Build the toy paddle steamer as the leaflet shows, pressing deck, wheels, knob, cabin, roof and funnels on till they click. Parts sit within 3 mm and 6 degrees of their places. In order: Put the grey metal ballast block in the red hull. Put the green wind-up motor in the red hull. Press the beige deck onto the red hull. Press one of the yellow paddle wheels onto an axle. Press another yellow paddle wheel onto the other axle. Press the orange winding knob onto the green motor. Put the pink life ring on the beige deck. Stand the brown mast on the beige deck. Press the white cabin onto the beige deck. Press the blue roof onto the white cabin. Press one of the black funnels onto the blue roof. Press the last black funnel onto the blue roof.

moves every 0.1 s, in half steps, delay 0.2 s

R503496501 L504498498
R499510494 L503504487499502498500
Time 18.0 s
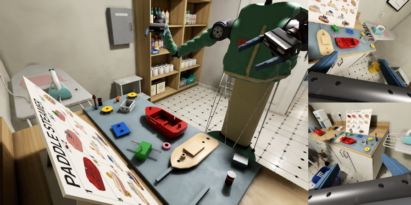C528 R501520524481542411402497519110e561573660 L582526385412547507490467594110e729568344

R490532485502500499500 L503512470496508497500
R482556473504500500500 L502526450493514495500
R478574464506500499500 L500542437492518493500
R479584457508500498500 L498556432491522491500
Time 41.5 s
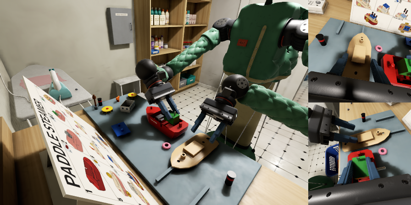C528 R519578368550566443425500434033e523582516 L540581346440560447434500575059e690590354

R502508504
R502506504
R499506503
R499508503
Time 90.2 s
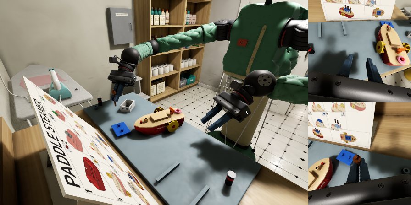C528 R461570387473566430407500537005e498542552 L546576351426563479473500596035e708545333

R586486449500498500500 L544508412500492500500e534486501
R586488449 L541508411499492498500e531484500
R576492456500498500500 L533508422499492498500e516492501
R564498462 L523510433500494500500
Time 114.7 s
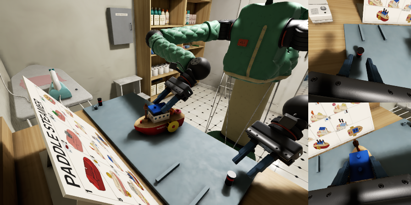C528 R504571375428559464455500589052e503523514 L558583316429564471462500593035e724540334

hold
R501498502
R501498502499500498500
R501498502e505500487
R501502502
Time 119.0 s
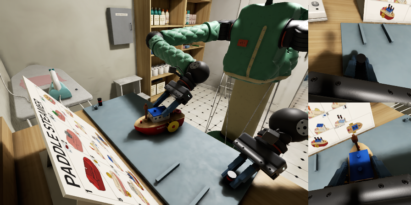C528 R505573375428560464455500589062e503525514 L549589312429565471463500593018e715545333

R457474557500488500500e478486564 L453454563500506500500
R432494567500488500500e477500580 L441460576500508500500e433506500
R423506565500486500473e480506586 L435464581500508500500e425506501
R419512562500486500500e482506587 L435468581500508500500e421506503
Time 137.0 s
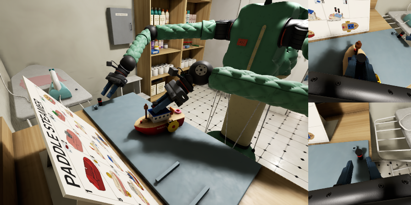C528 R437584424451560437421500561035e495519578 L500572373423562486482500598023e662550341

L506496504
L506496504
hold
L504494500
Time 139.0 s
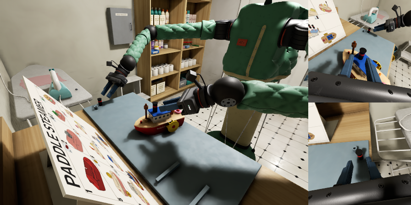C528 R437583424451560437421500561035e495518579 L508566368419542542546500589052e679550337

L508510494507534510500
L509510491507532510500
L509510491507532510500
L509512491508532507500
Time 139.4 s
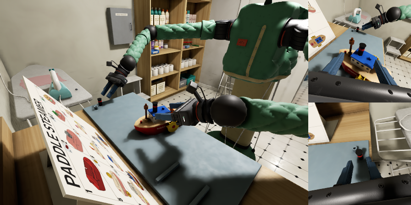C528 R437583424451560437421500561035e495518579 L509569366429535561565500576078e676560340

L510512493510532506500
L511512490510532506500
L510514493508530507500
L508514498507526505500
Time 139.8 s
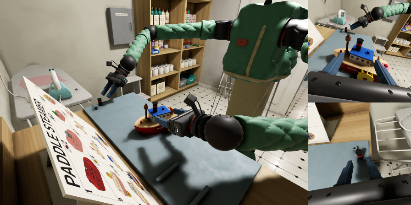C528 R437583424451560437421500561035e495518579 L511572364444526578581499558078e668566345

L503508501504514503500
hold
L503496501500500500500
L504496500
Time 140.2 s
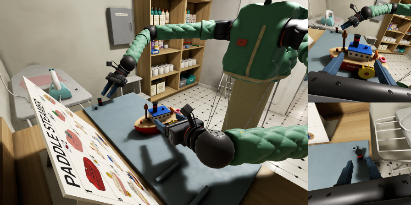C528 R437583424451560437421500561035e495518579 L512575363456521587589500545078e659568349

R501498497
R493508490
R486518480
R481524476
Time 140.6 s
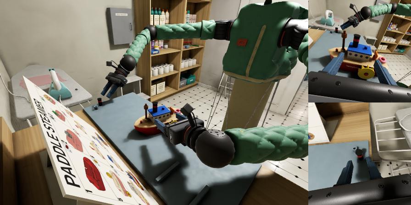C528 R437584423451560437421500561035e495519578 L512575363456521587589500545078e659568349

R481524476
R485518478
R490510485
hold
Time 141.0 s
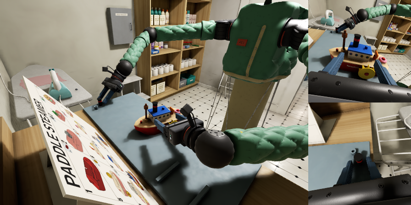C528 R432590418451560437421500561035e495522571 L512575363456521587589500545078e659568349

R502498499
hold
R503498501501500502464
hold
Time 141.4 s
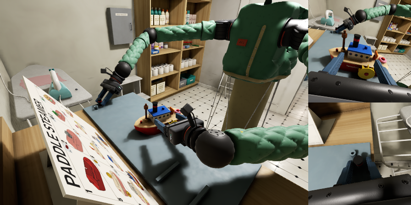C528 R431590417451560437421500561035e495523569 L512575363456521587589500546078e659568349

hold
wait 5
R502498504
hold
R502498504
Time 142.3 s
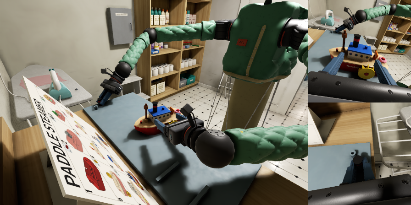C528 R431590417451560437421499561017e495523569 L512575363456521587589500546078e659568349

hold
hold
R510478497e497490477 L510490493495488498532
R521458492500498500500e497478481 L520484486490476494500
R545450478500494500500e497482477 L529482481489470492500
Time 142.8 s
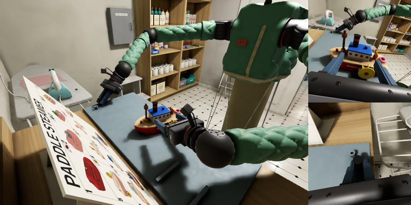C528 R431590417451560437421500561017e495522570 L512575363455522586588500547078e662568348

R568456467500490500500e498486472 L530484483489468492500
R585464456500488500500e498492465 L530484483489468492500e556472473
R586470453500488500500e498496463 L528486484489470492500e550466475
R590472451499488498500e498496459 L528484484488468490500e549464478
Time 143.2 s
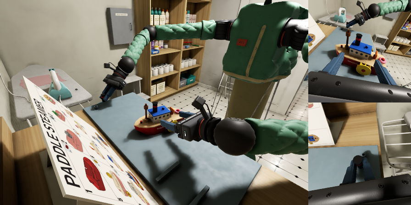C528 R442581412454560434418500557017e494517569 L517572359438532572576500565093e678563341

R589476454499488498500e499496458 L529486486490470489500e544464481
R592474452500488500500e499494452 L531482485492470488500
R592472455500488500500e499498453 L531484487492468488500
R590472456500488500500e500498451 L530484488492468488500
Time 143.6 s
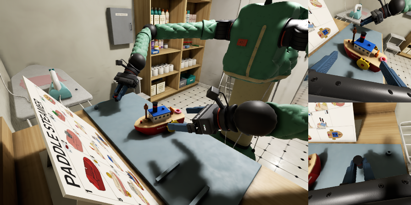C528 R459576403460560431414500551017e494516565 L522569356427541555561500580110e689556337

R589472454497490499500e501496448 L530482488494470487500
R590476456499490498500e502498445 L532488489495470485500e504474494
R590476456500488500500e503496443 L531484487495470485500e517458489
R590478456500488500500e503496443 L532486489496468487500
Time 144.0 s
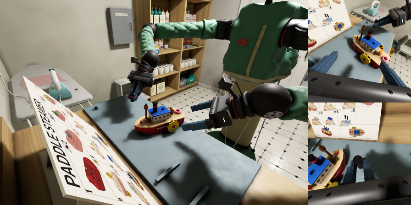C528 R481570391466560427409501542017e494513554 L530566352420551532537500593110e702542332

R588474457499488498500e505494442 L533480486496468487500
R581480460499490498500e507500441 L533486490497470486500
R565486468498492501500e506500448 L533482490498470487500
R544506481500494500500e505512464 L534486492500472487500
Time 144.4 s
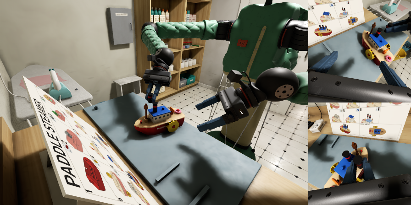C528 R501565380473560425406501534017e495511544 L537564349421560511514500599110e707532330

R522514491500496500500e504518476 L530486492499478489500
R510512497 L516488497499488494500
hold
R502498504 L501496502
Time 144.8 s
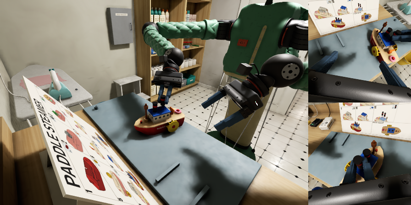C528 R509567376476560424405501531017e496513540 L544561346426567497496500600110e710529330

L501496502500500500500
hold
hold
R500496504 L500498504
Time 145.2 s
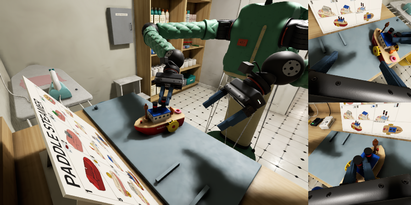C528 R509567376476560424405501530017e496513540 L544561346426567496495500600110e710529330

R498496505 L497498508
hold
hold
hold
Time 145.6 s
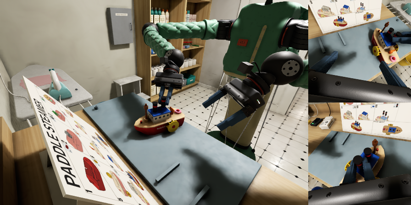C528 R509567376476560424405501531017e496513541 L544561347426567496495500600110e710529330

hold
R501500502
R501502502
R499506503
R499506503
R501508502
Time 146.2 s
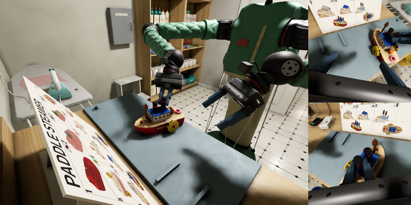C528 R509568376476560424405501530017e496514540 L544561346426567496495500600110e710529330

R501508502
R501508502
R500502504
R500500504
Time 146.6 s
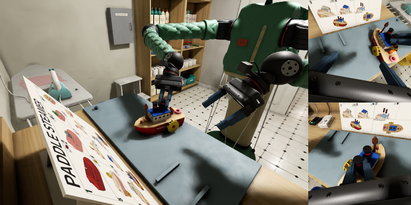C528 R509570376476560424405501530017e496516540 L544561346426567496495500600110e710529330

hold
hold
R501504502502500499500
R501508502
R499512503502500499500
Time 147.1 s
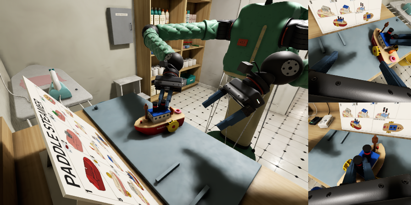C528 R509571376476560423405501530017e496516540 L544561346426567496495500600110e710529330

R498512501504500498500
R498514501
hold
hold
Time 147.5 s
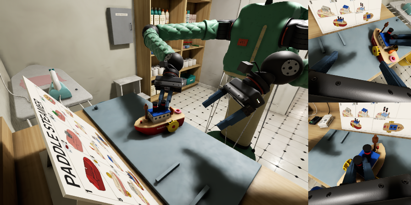C528 R509571376476560424405501530017e496516540 L544561347426567496495500600110e710529330

hold
R499508503502500499500
R499502503e502496486
R501498502e503494487 Le487502500
R502496504e502500490
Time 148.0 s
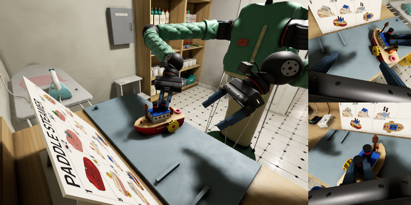C528 R509571376476560424405501530017e496516540 L544561346426567496495500600110e709530330

R502492504500500500500e502500490
Re502502490
R502490504
hold
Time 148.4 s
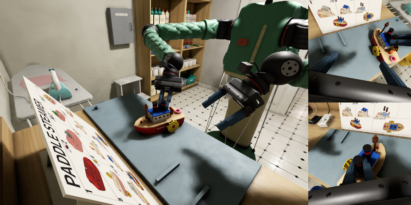C528 R509571376476560424405501530017e496515540 L544561346426567496495500600110e710529330

hold
hold
R499498503
R500502504498500501510
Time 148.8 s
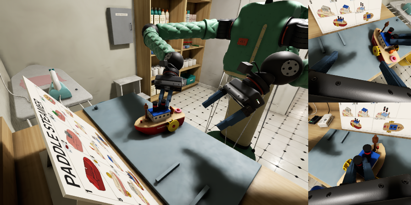C528 R509570376476561424405501530017e496515540 L544561346426567496495500600110e710528330

R502502504
hold
hold
hold
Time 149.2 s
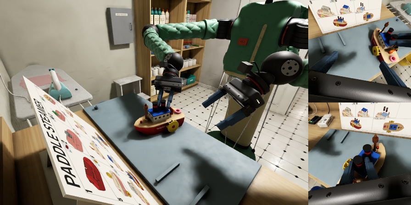C528 R509571376476560424405501530027e496516540 L544561346426567496495500600110e710528330

hold
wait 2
R501494506
R504480513
R506462522500500500540
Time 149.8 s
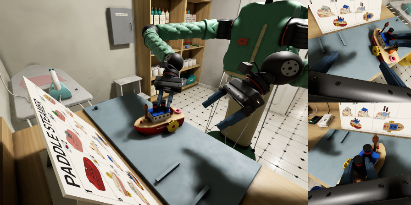C528 R509571376476560424405501530027e496516540 L544561346426567496495500600110e710528330

R509448536500500500540e497472517
R507438550500500500540e496462533 Le487504500
R497440566500500500540e495464554
R491448578500500500540e496476564
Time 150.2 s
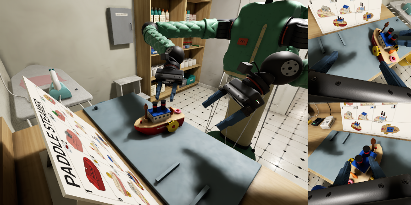C528 R510563381476560424405500530057e495512544 L544561346426567496495500600110e710528330

R486454585500500500523e498478572 Le485504501
R485456583e501476571
R487468578e503482570
R487466564
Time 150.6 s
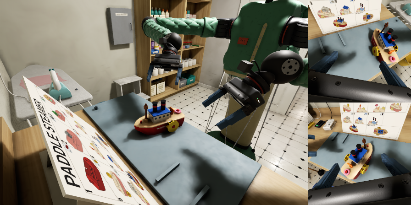C528 R508552398476560424405500531109e494504560 L544561347426567496495500600110e710527330

R491476549
R493482537
R497490521
R500496509
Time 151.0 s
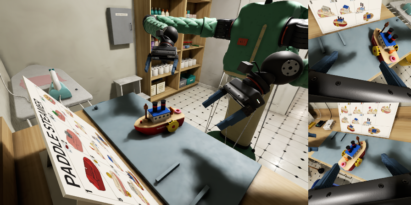C528 R505546411476560424405500530109e495501577 L544561346426567496495500600110e710528330

hold
hold
hold
hold
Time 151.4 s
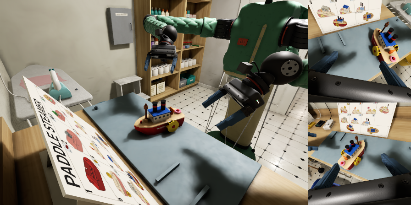C528 R505546412476560424405500530109e496501578 L544561346426567496495500600110e710528330

hold
hold
hold
hold
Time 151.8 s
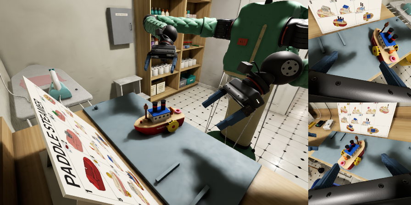C528 R505546412476560424405500530109e496501578 L544561347426567496495500600110e710528330

hold
hold
hold
hold
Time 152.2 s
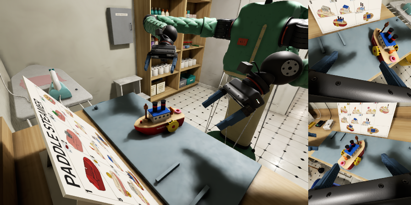C528 R505546412476560424405500530109e496501578 L544561346426567496495500600110e710528330

done
